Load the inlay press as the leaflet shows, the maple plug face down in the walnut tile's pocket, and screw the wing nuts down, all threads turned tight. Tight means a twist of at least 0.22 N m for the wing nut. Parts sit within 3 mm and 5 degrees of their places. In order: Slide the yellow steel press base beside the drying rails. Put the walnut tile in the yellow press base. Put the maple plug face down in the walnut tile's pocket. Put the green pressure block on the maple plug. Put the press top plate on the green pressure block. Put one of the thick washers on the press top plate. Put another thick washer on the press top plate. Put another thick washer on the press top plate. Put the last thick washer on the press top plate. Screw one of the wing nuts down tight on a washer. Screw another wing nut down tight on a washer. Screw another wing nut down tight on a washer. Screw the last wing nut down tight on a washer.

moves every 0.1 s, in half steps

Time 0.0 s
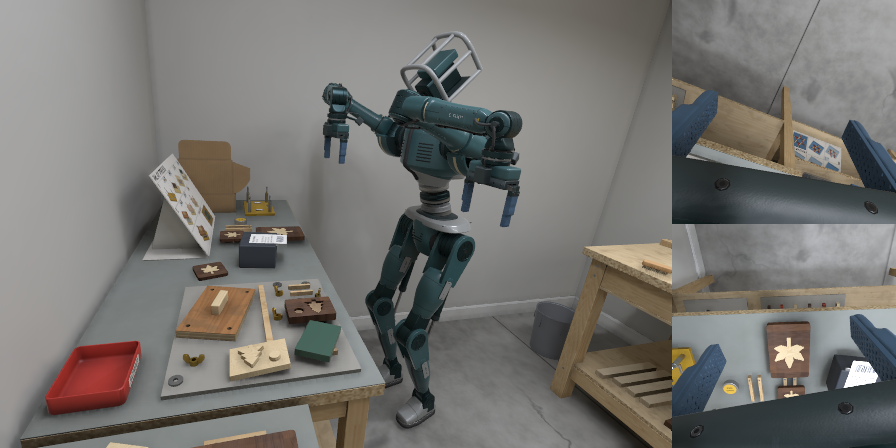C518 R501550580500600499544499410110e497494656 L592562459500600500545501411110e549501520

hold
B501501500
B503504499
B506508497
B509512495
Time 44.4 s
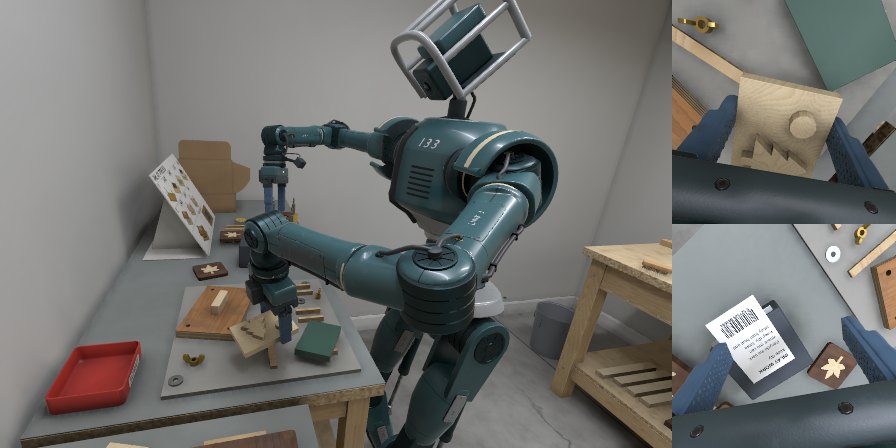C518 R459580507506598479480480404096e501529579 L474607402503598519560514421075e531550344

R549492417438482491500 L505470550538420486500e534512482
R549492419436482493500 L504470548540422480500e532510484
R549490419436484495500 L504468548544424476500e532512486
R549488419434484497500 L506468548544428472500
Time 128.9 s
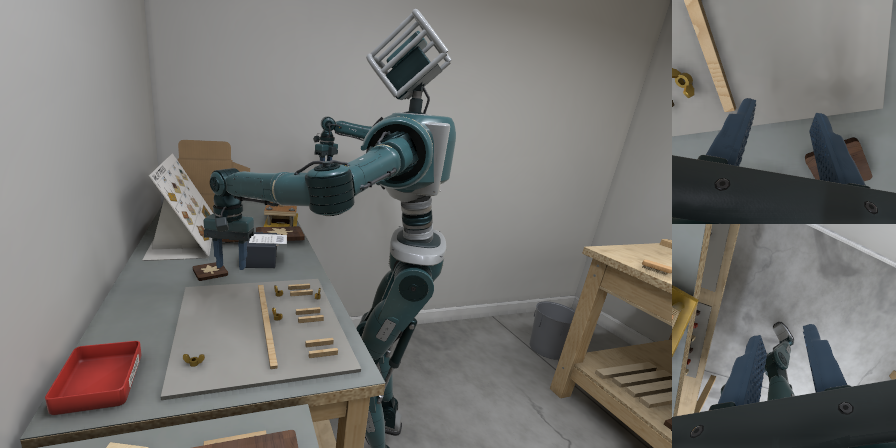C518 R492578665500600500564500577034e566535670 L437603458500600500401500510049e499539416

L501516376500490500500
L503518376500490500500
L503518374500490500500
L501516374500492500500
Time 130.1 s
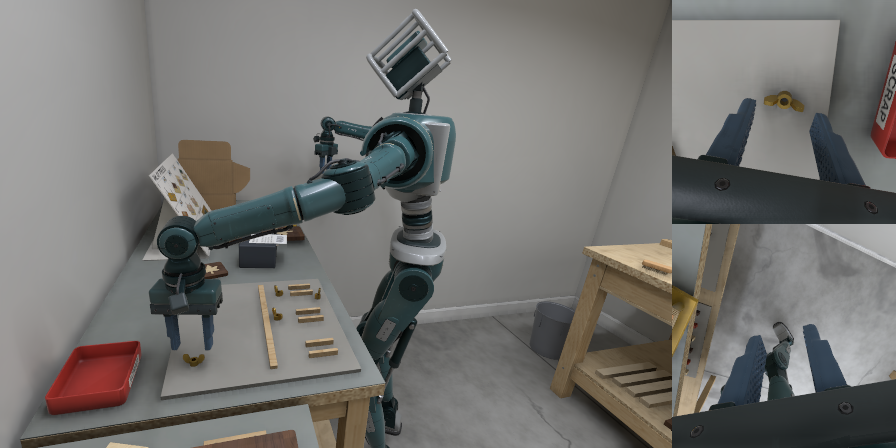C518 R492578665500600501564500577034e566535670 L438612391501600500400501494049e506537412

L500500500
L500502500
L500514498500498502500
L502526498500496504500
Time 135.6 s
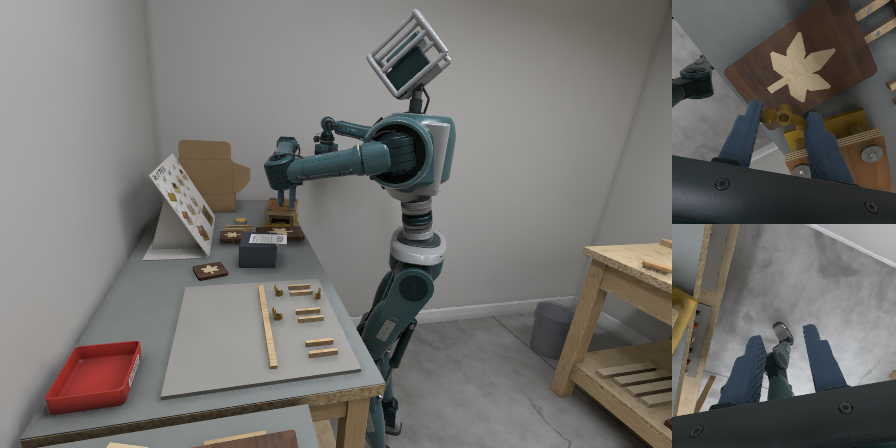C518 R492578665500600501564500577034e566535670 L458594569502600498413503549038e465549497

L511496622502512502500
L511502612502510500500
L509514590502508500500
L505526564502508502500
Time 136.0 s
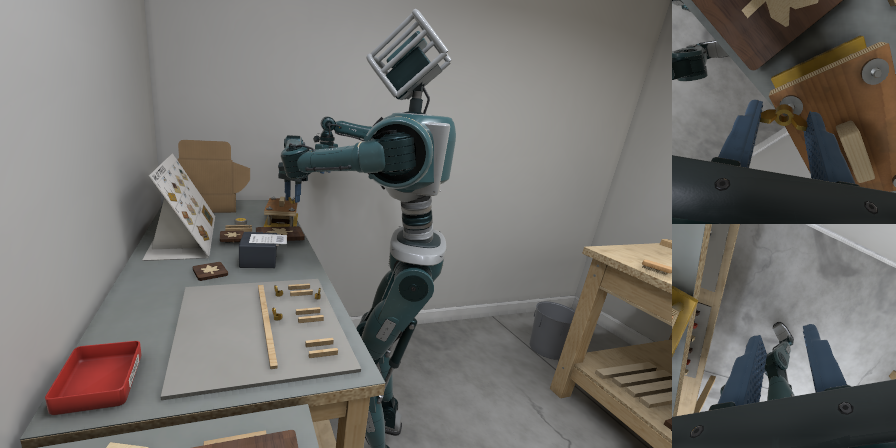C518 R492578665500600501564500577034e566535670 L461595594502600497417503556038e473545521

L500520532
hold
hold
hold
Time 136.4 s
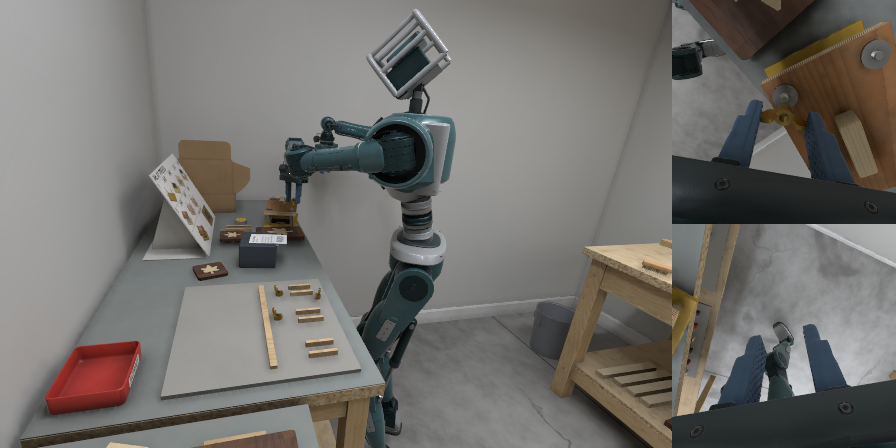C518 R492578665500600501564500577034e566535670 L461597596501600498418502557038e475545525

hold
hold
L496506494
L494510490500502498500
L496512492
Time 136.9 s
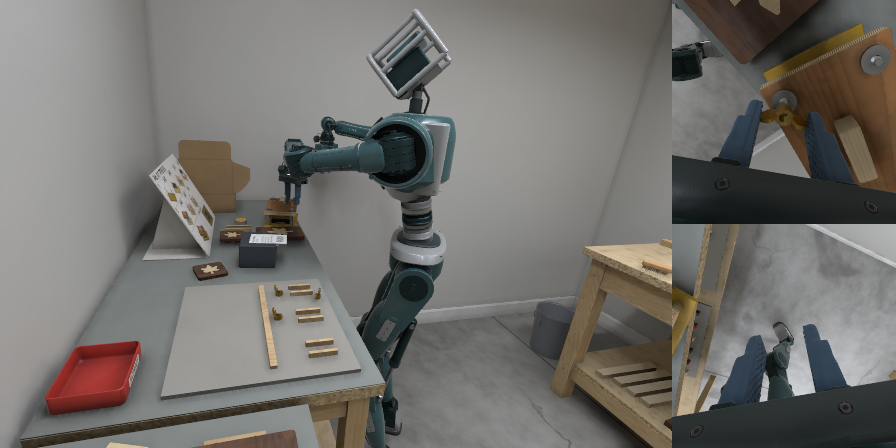C518 R492578665500600500564500577034e566535670 L460598595501600498418502557038e475546524

L500510498
L502510500
L500510500
L500508500
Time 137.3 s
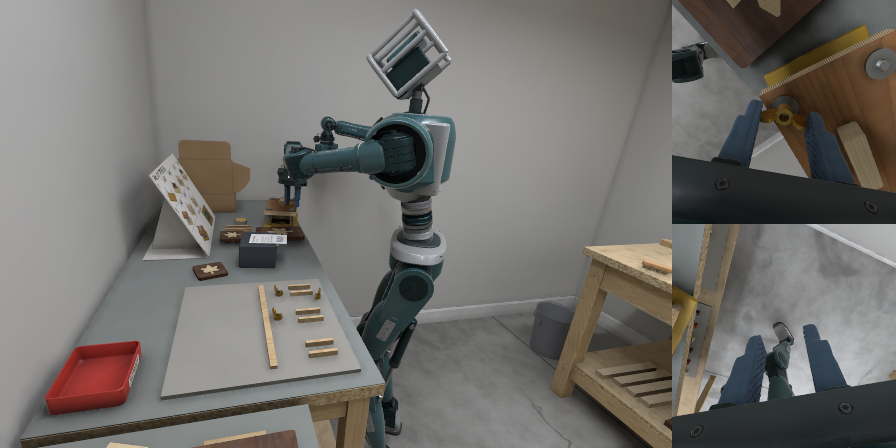C518 R492578665500600500564500577034e566535670 L460600595502600498418503558038e475547523

L500506500502508500500
L498506502502548500500
L498506502502592500500
L498506502502612500500
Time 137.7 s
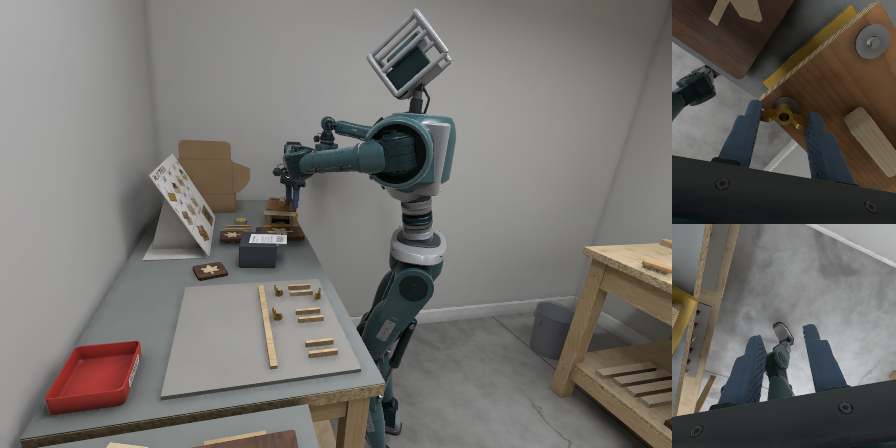C518 R492578665500600501564500577034e566535670 L460601595501600498443502582038e475546523

L498506502502616498500
L498506502502618498500
L498506502502618498500
L498504502502616498500
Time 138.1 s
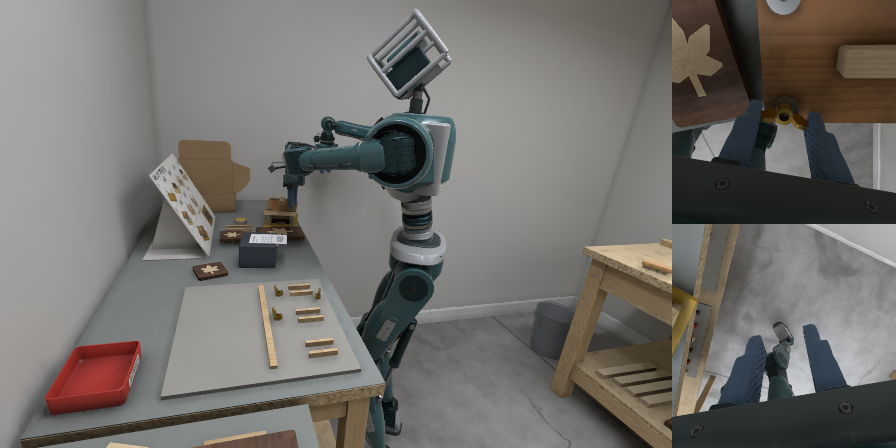C518 R492578665500600501564500577034e566535670 L460601595500600498526502597038e474544523

L498504502502610498500
L498502502502570500500
L498498502502526500500
hold
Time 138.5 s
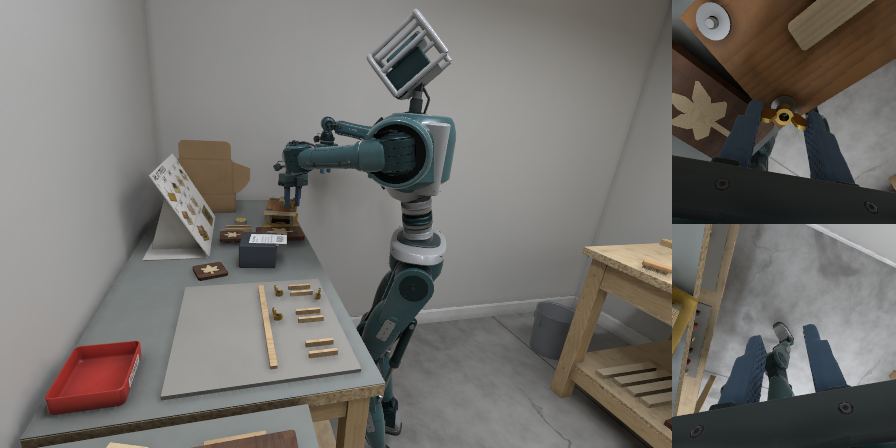C518 R492578665500600501564500577034e566535670 L460601595499600499571502571038e473543522

hold
L498498502502500500510
L498498502502500500508
hold
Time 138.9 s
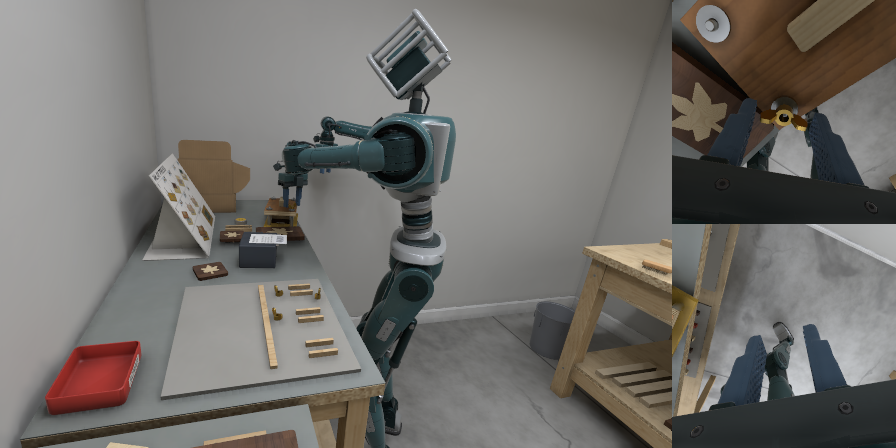C518 R492578665500600501564500577034e566535670 L460600595499600499571502571046e473543522

hold
L504500498
L516498486
L522498470
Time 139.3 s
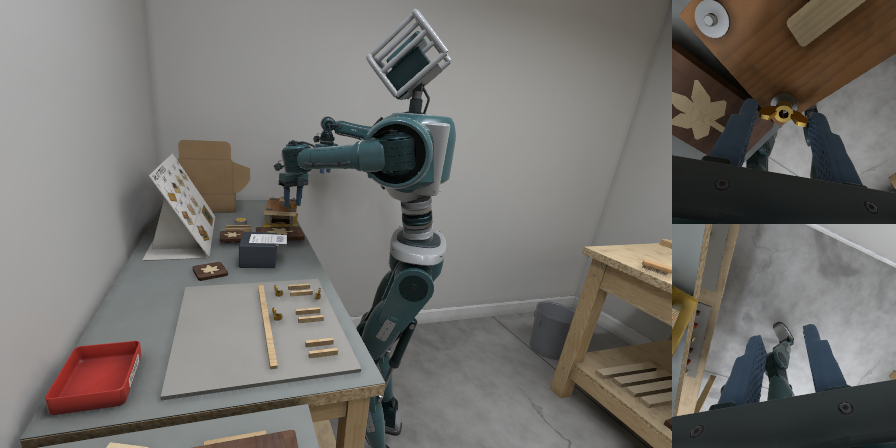C518 R492578665500600500564500577034e566535670 L461600594499600500571501571046e472543521

L499498450
L469500440
L446500465
L438500503500500498500
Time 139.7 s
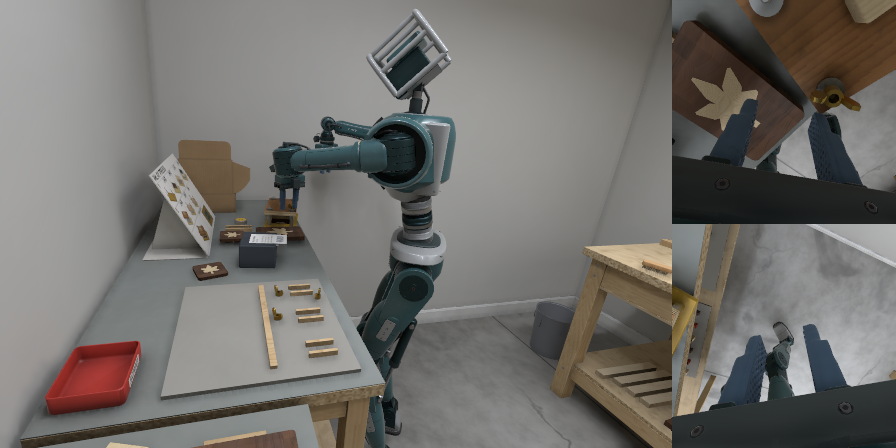C518 R492578665500600501564500577034e566535670 L456600584498600500571501571046e468543511

L450500541
L471500560
L507500556
L542500536
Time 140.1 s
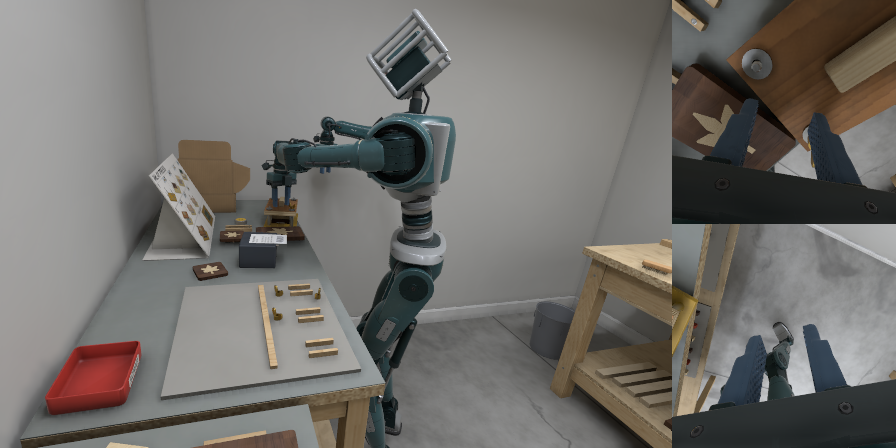C518 R492578665500600501564500577034e566535670 L450600594500600499571501571045e474542523

L558500501
L560500469
L533502446
L499502438e473514438
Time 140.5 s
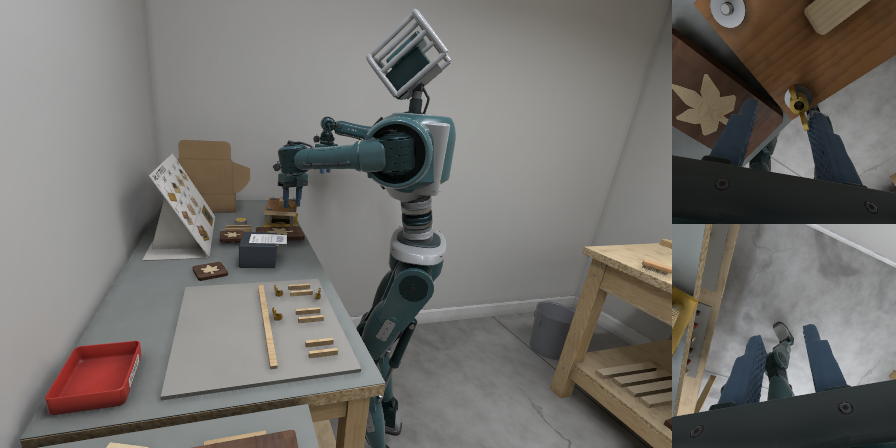C518 R492578665500600500564500577034e566535670 L460600589499600500571501570046e470543515

L462502460
L442502493
L444500531
L465500556
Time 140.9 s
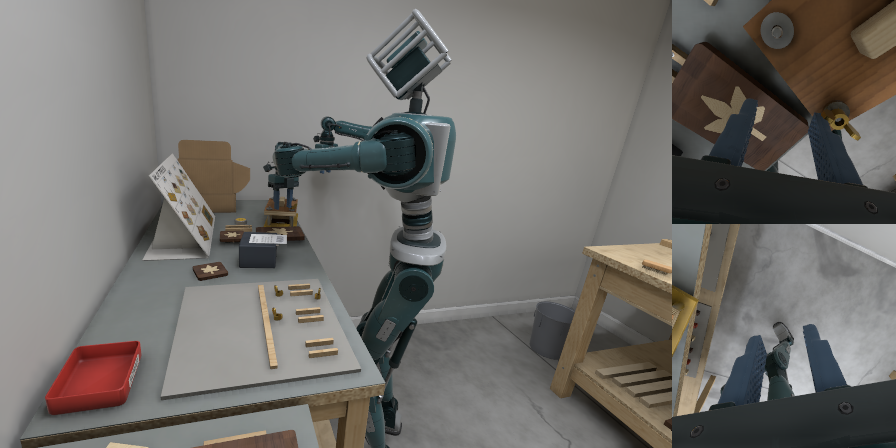C518 R492578665500600501564500577034e566535670 L451600587500600500571501570046e470543515

L501500558
L536500544
L556500509
L562500475
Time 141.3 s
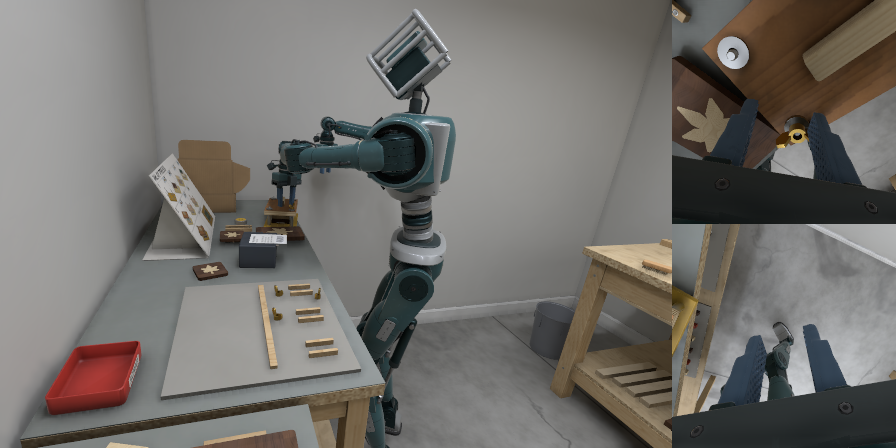C518 R492578665500600501564500577034e566535670 L455600595499600499571501571045e474543523

L537502448
L507502438
L468500456
L444502487
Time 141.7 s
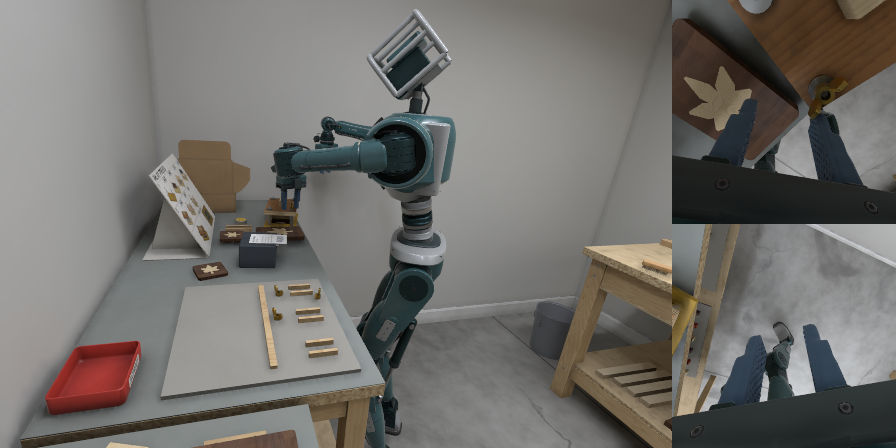C518 R492578665500600500564500577034e566535670 L458600585499600500571501570047e468544511

L440500525
L459500552
L493498558
L528500548
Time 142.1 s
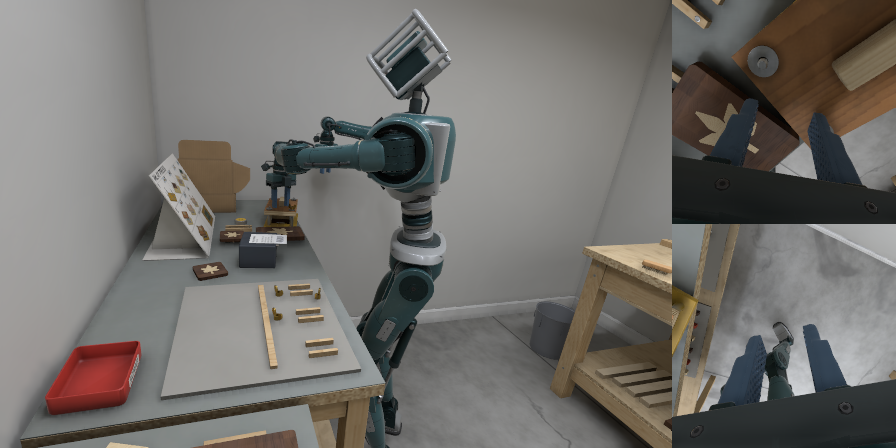C518 R492578665500600501564500577034e566535670 L450601592500600499571501571046e473542522

L552500515
L562502483
L546502454
L515502438
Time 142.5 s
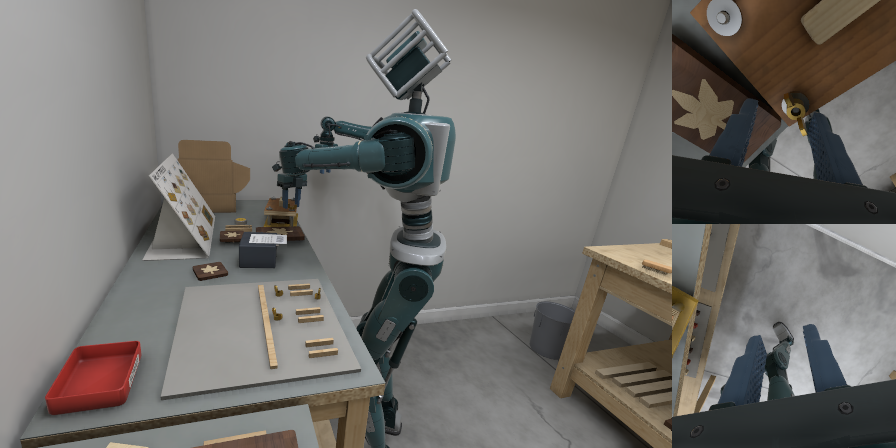C518 R492578665500600500564500577034e566535670 L459601592499600500571501570046e470544517

L474500452
L448502479
L440500517
L450500547
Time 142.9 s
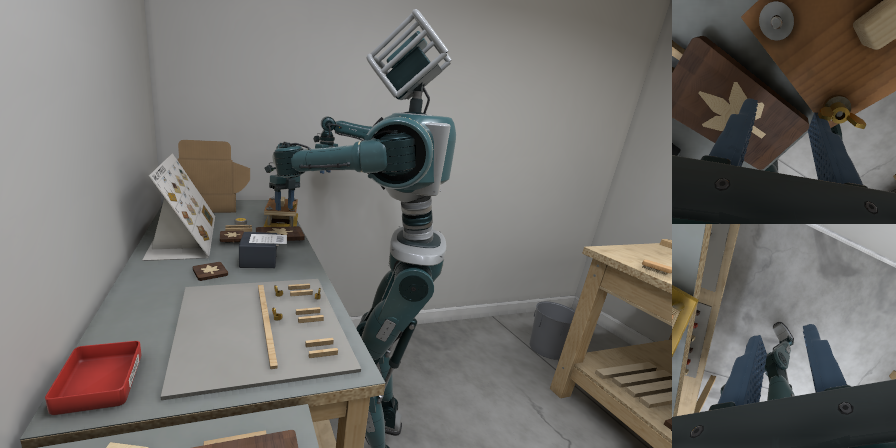C518 R492578665500600501564500577034e566535670 L452601586500600500571500570046e469543514

L485498558
L521500552
L544500518
L550500485
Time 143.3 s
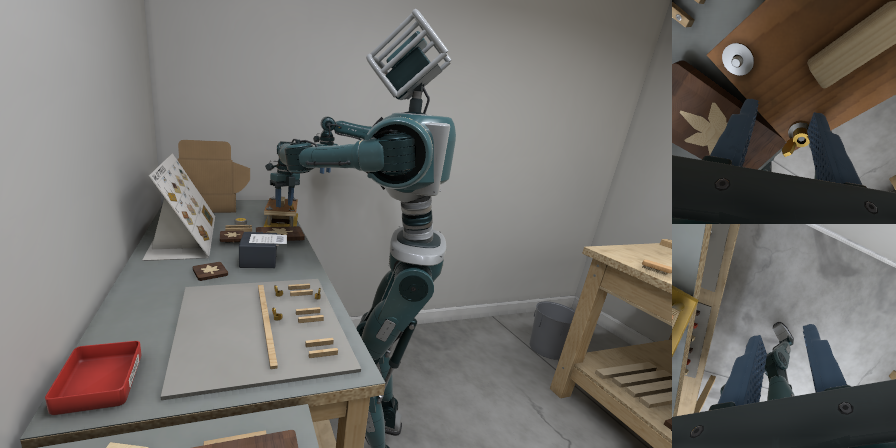C518 R492578665500600500564500577034e566535670 L454601595499600499571501571046e474542523

L534502478
hold
hold
hold
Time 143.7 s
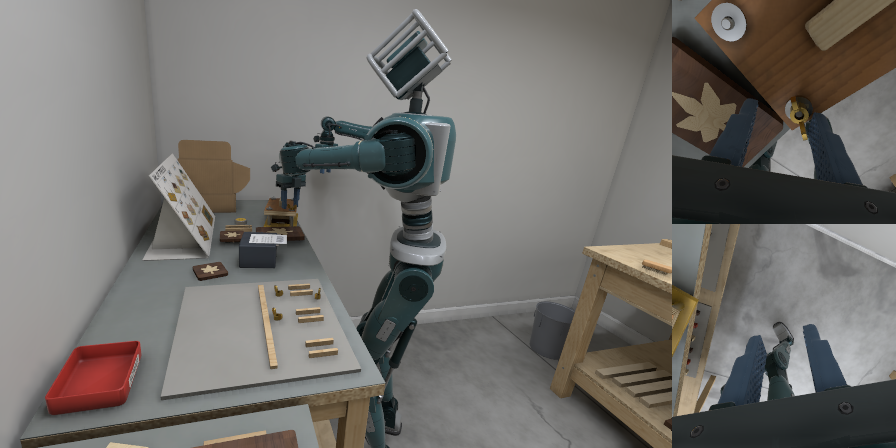C518 R492578665500600500564500577034e566535670 L458601592499600500571501571046e471543519

hold
hold
L508502510500510500500
L512504520500520498477
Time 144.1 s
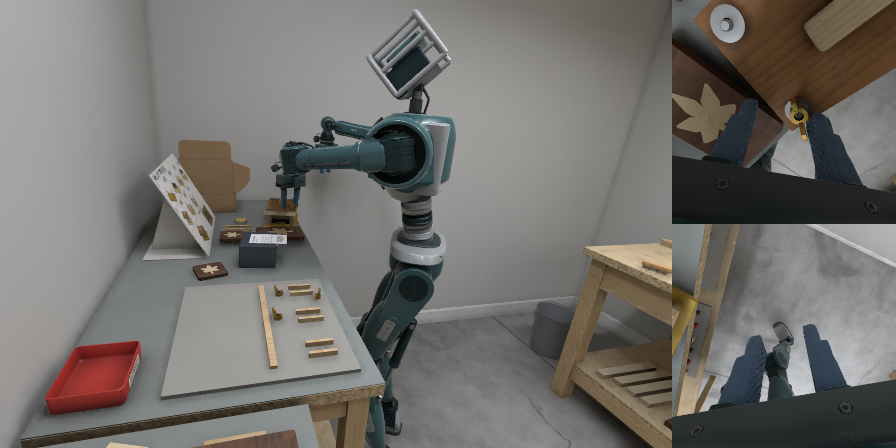C518 R492578665500600501564500577034e566535670 L458601592499600500571501570046e472543520

L510504516500514498500
hold
hold
L500500500500508500500
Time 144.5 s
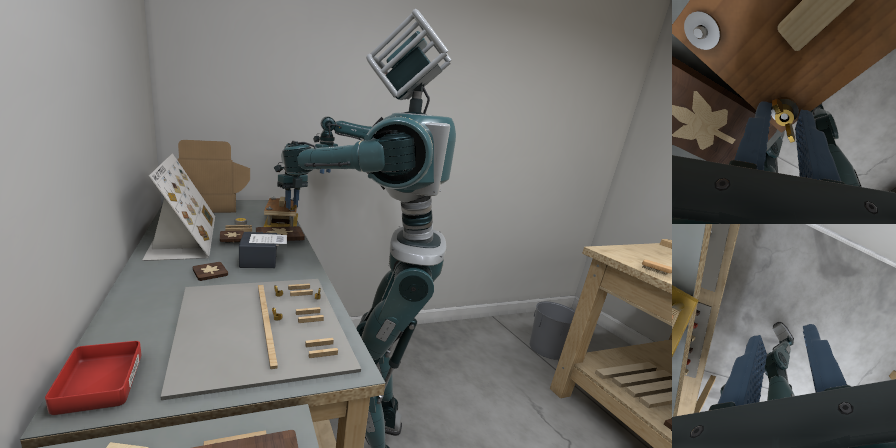C518 R492578665500600501564500577034e566535670 L460602595500600500577500564023e473543522

L500500500500544500500
L500500500500580498500
L500500498500598498500
L500500498500602498500
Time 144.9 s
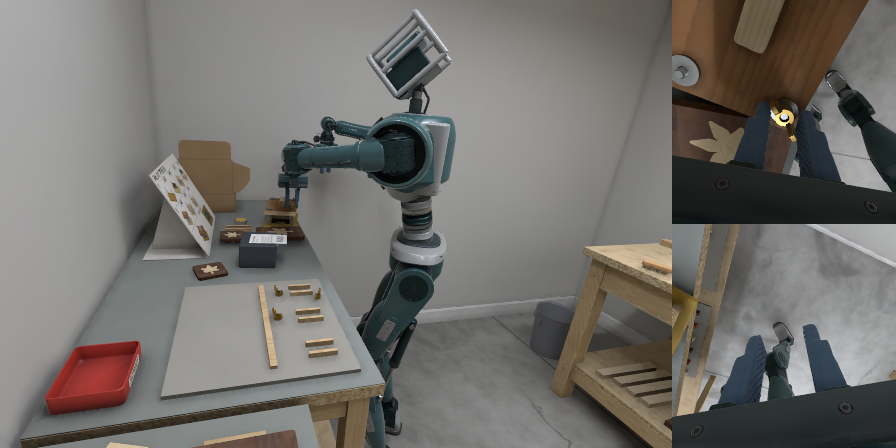C518 R492578665500600500564500577034e566535670 L460602595500600500598500519024e473543522

L500500498500604498500
L500500498500596498500
L500500498500560498500
L498500500500524500497
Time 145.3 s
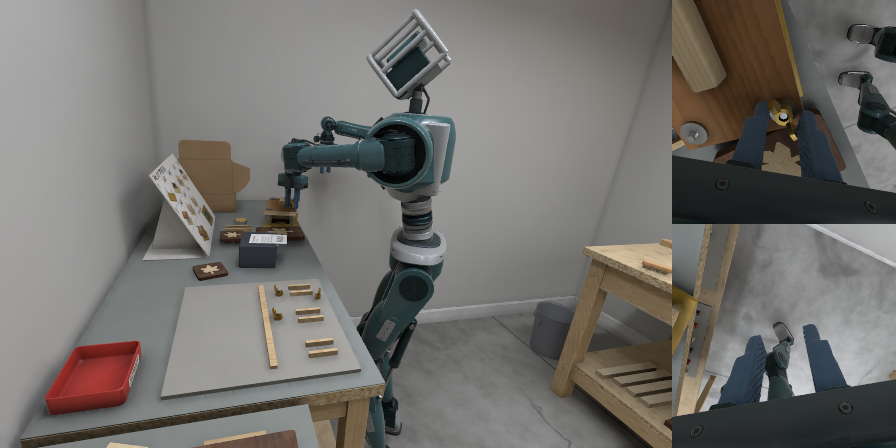C518 R492578665500600500564500577034e566535670 L460602595500600500591500458026e473542522

hold
hold
hold
hold
L498498500500494500510
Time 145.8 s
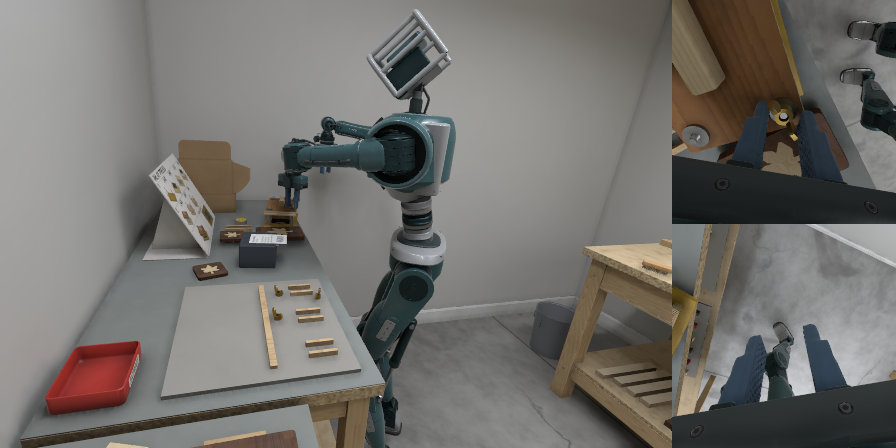C518 R492578665500600501564500577034e566535670 L460602595500600500590500456026e473542522

L498494500500486500500
L500478500500488500500
L502462500
L500456500
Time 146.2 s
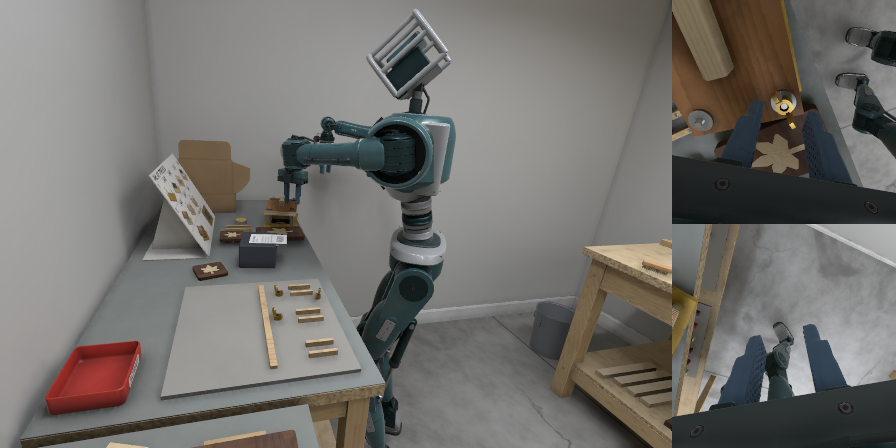C518 R492578665500600501564500577034e566535670 L460596595500600500593500463036e472539522

L498460498e496484500
L500474500e500496500
hold
hold
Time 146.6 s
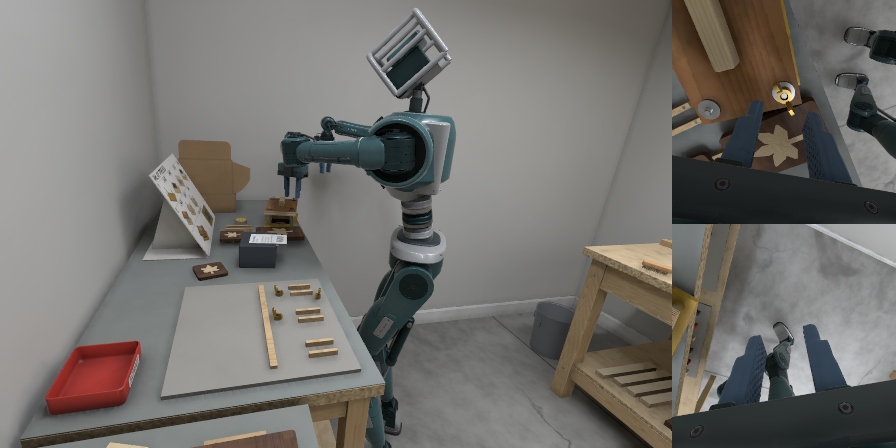C518 R492578665500600500564500577034e566535670 L460591595500600500593500463036e472537521

hold
B500501501
B499504504
B498510511
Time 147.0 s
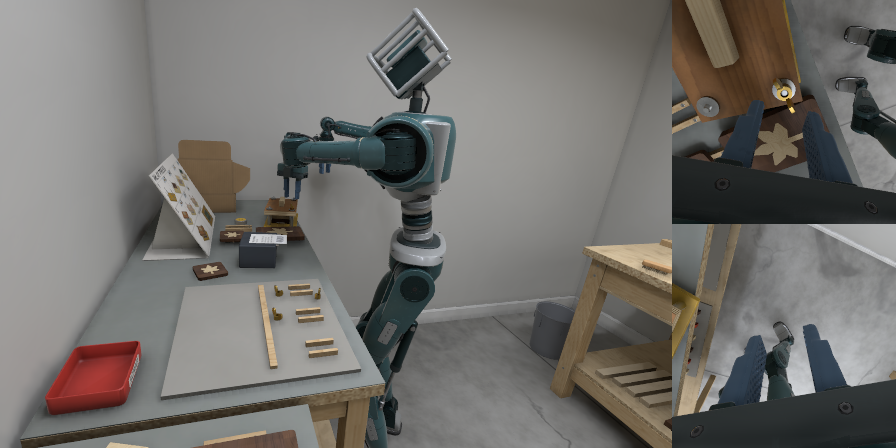C518 R491579664500600500564500577034e565535669 L459592593500600500593500464036e472538520

B497517520
L498500496 B496524527
B495528533
B494531536
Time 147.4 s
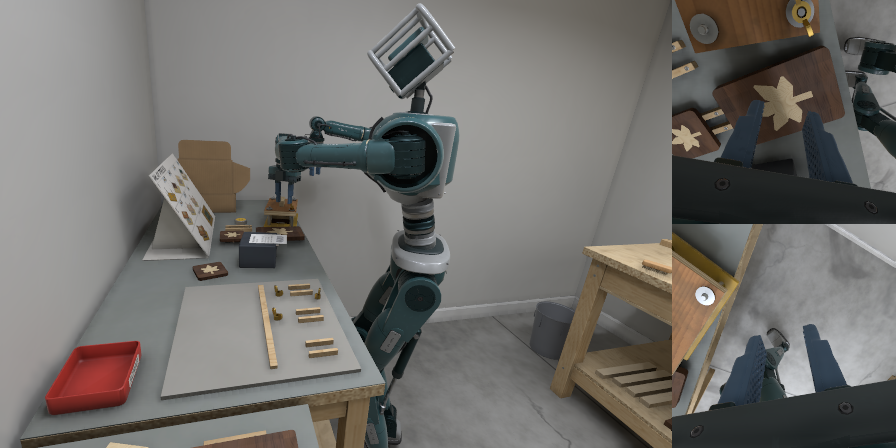C518 R481578649500600500558500582034e554535659 L454592576500600500596500471036e472538504

B493533538
B493533538
B494531536
B495528532
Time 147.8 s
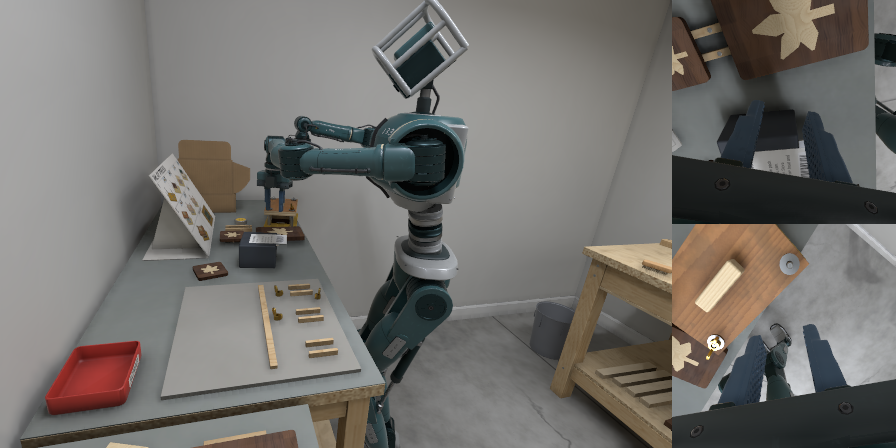C518 R466578621500600501547499588034e539535643 L449592545500600500599500483036e476538479

B495523527
B496517520
B498510512
hold
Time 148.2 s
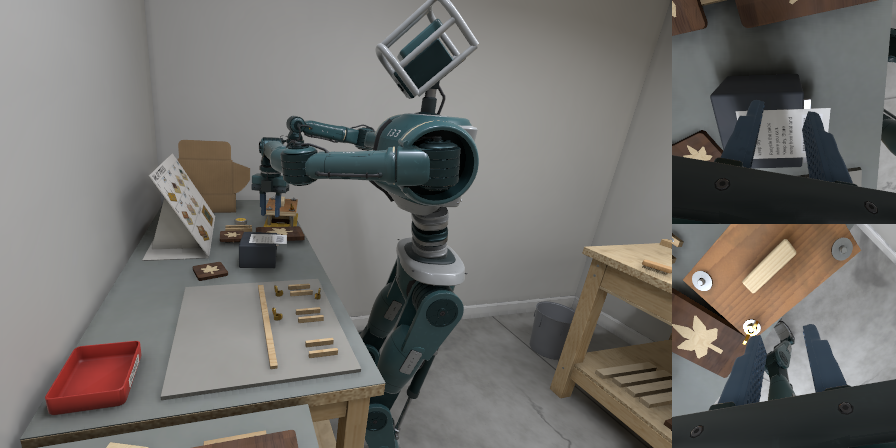C518 R462578609500600501542499591034e532535633 L449591532500600500599500488036e479538465

hold
hold
hold
hold
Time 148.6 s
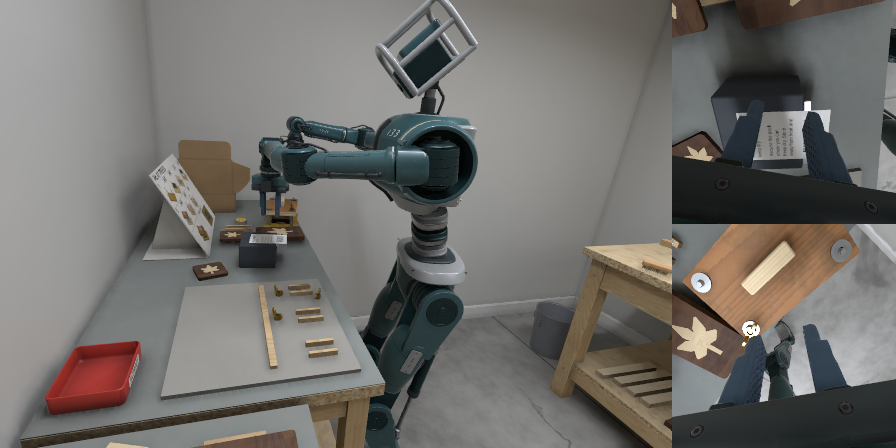C518 R462578610500600501542500591034e532535633 L449592533500600500599500488036e479538465

hold
hold
R508508466500478500515 L508496464500494500500
R515516428500454500500 L517492424500488500500
R521520396500438500500 L521490392500484500500
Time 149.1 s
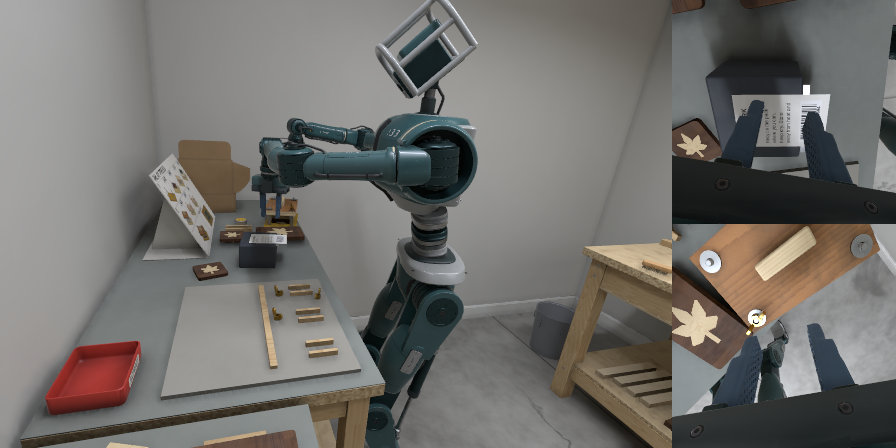C518 R463580602500600501527500596046e531536633 L450591525500600500600500492036e477538456

R525522382500428498500 L525490378500484498500
R529526378498422498500 L529488372500482498500
R529528378498422498500 L531488370498480498500
R527526376498422498500 L531486370498480498500
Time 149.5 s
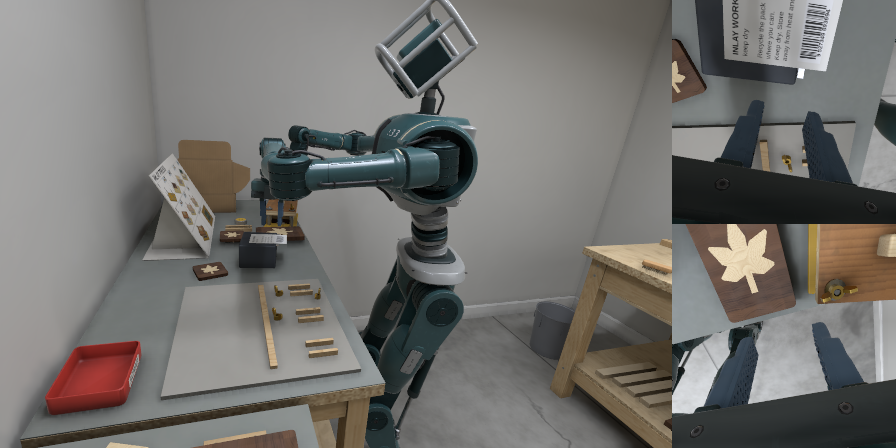C518 R468585579500600500478500597049e522541628 L455588502500600501600500504036e478538428

R527526376500422498500 L529486370500480498500
R527526376500422500500e425528445 L527486370500480498500
R529526374498422500500 L529488370498480498500
R529526376498422500500 L529486370498482498500
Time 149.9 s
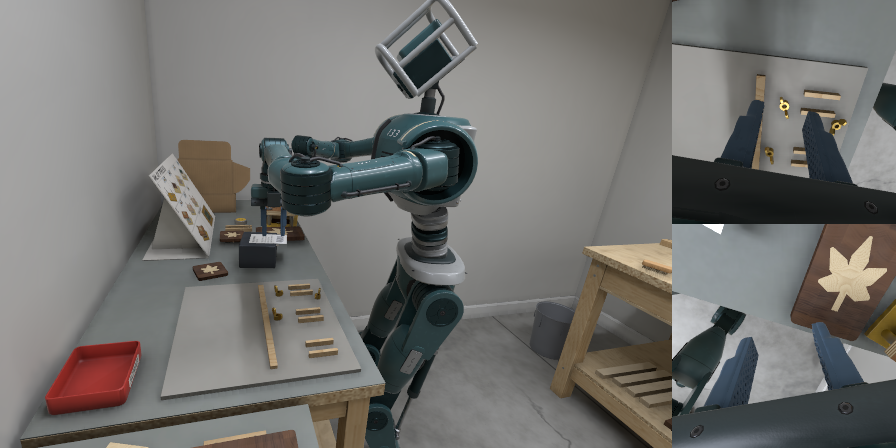C518 R474591548500600501422499562049e505548616 L462585470500600500598500521036e489537401

R527526376498424498500 L529486370500482498500
R527526376498424498500 L529486370500480498500
R527526376498422500500 L529488372498480498500
R529526376498422500500 L529488372498480498500
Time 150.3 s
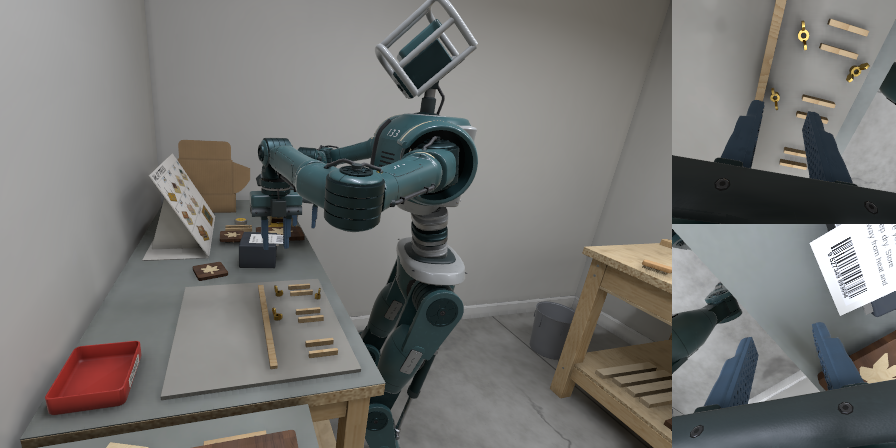C518 R480597521500600500400500508049e490554595 L468582442500600500594500534036e509534381

R529526376498422500500 L527486374500482500500
R527526376498422500500 L525488378500482500500
R527526376498422500500 L525488386500482498500
R527526376498422500500 L521490404500486498500
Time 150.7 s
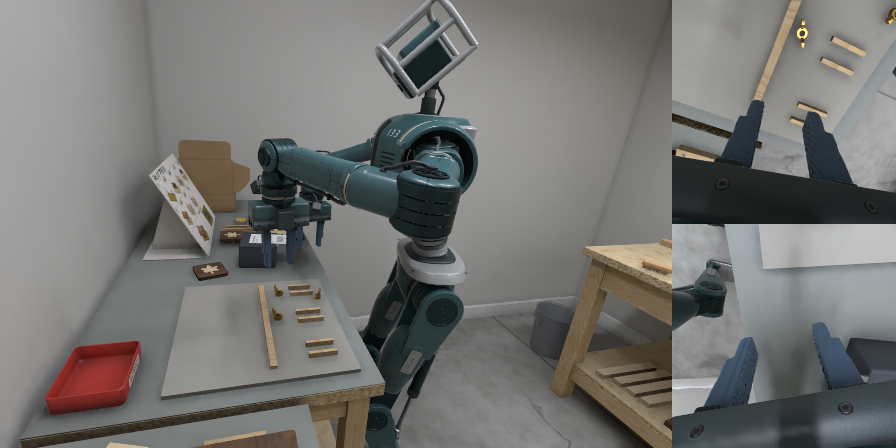C518 R486603494500600500413501451049e482556569 L473579415500600501588500547036e532531370

R529526378498422500500 L515492424498488500500
R527524382498426500500 L510496456
R523522390498432500500
R519520406498440500500 L500500498
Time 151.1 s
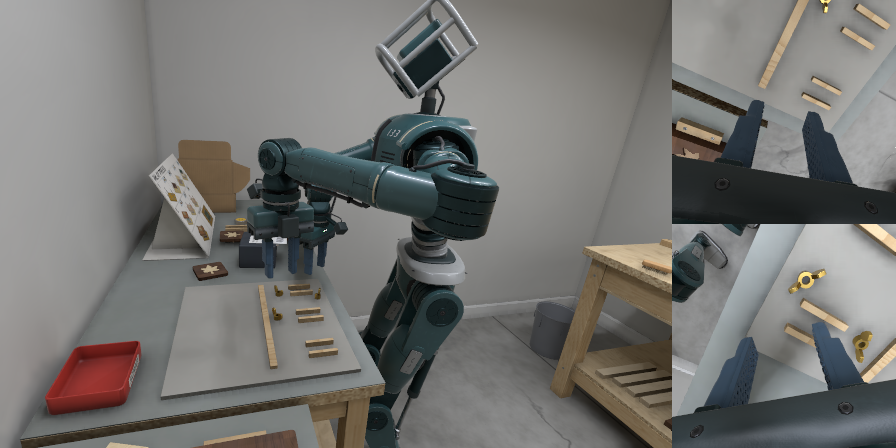C518 R492609468501600500453500412049e483555543 L476578404500600500586500552036e540530368

R515516424498452500500
R510508458498474500500
R502502488
R498500500
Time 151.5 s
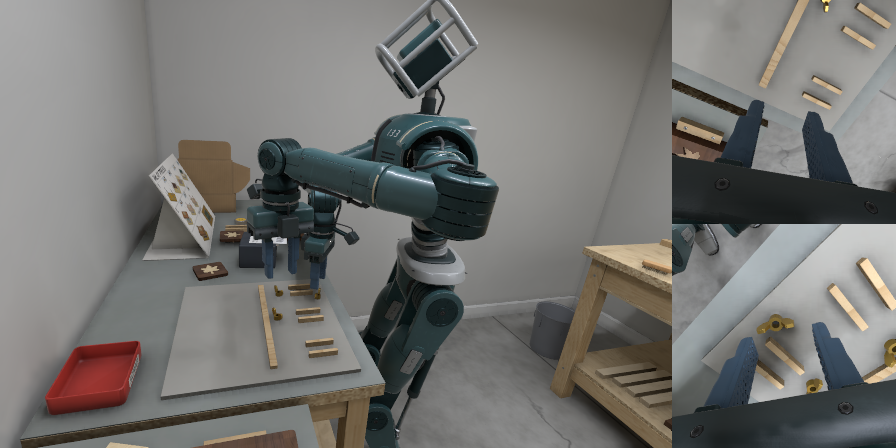C518 R494611458500600500474500403049e485554533 L476578404500600500586500552036e540530368

R498500500500500500500
hold
hold
hold
hold
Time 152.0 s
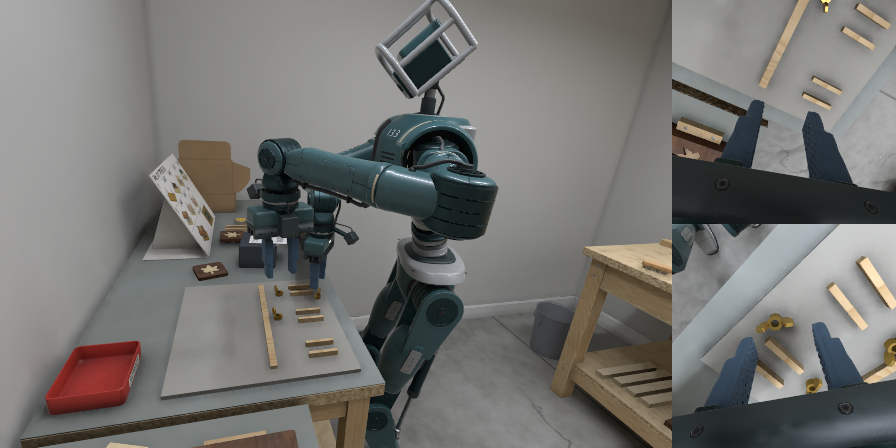C518 R494611458500600500474500403049e485554533 L476578404500600500586500552036e540530368

R500500502
hold
R500500502
hold
hold
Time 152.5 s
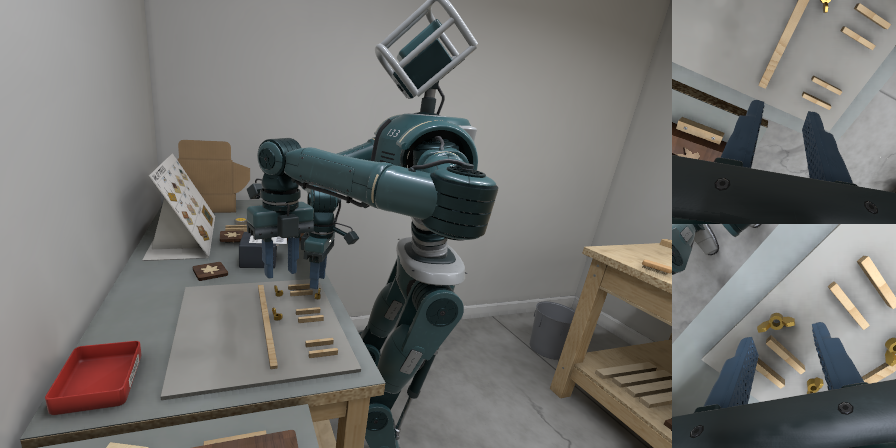C518 R494611458500600500474500403049e485554533 L476578404500600500586500552036e540530368

R502524508
R506548514e506528514
R504546510e508530512
R502534504
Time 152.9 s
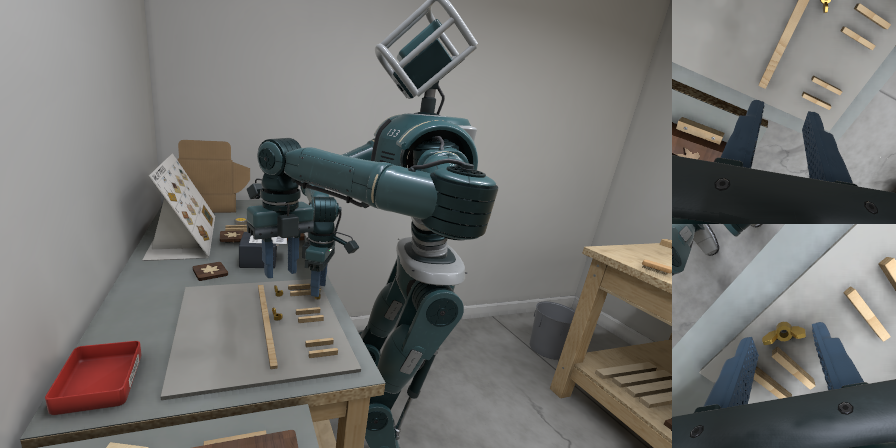C518 R495618460500600500474500403049e486558535 L476578404500600500586500552036e540530368

R500520500 L500500500
R500510500
R500504500
hold
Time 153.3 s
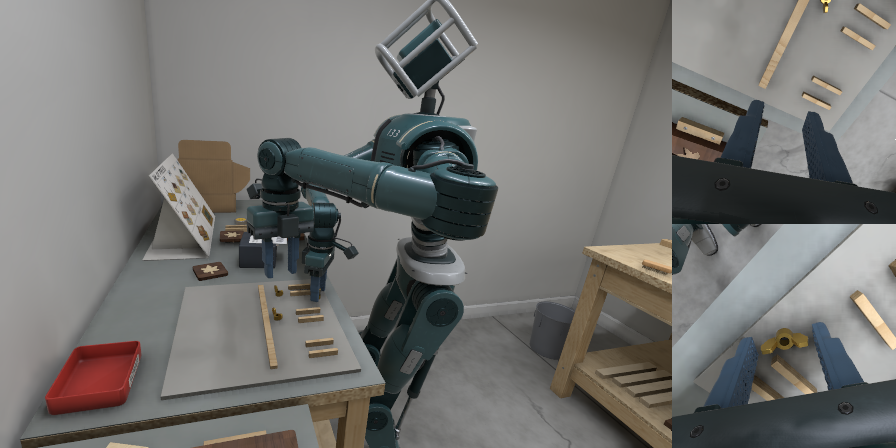C518 R495621460500600500474500403049e487559535 L476578404500600500586500552036e540530368

hold
R500500500498500500480
hold
hold
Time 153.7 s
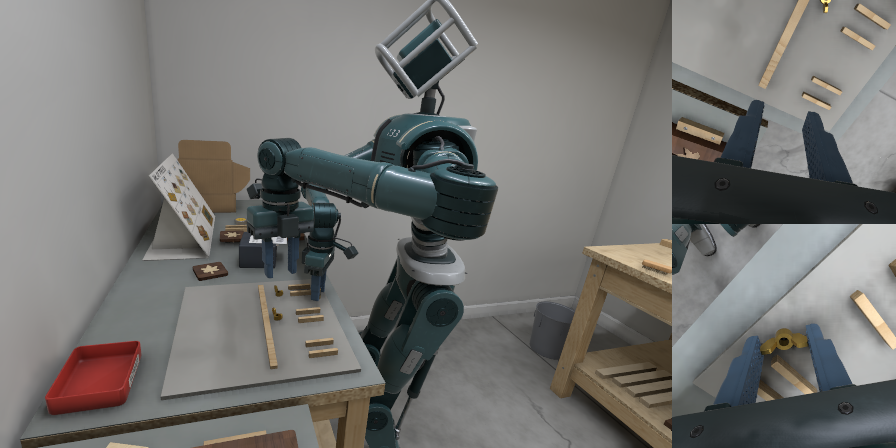C518 R495621460500600499474499403039e487560535 L476578404500600500586500552036e540530368

hold
R500496500
R500484500
R500468500
